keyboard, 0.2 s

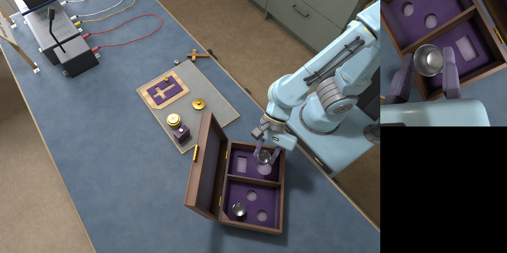R 147 752 281, -34 72 -61, -86 2 51, 36. Camera 890, -7 89 45, 100 7 0

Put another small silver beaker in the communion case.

> a14 f3 s43 q5 x8
